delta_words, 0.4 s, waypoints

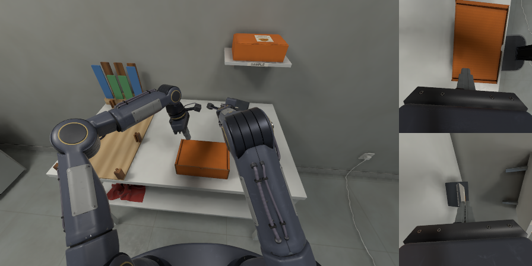R 165 517 705, 26 43 86, 17 -90 40, 0. L -52 544 515, 26 96 -3, -12 0 -99, 0. Base. Head 0 45. Camera 688, 0 71 70, 100 0 0

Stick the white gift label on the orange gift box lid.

R left 65 down 1 near 123 ccw 12 tipleft 2 close 1 L away 1 B500500500 E501500
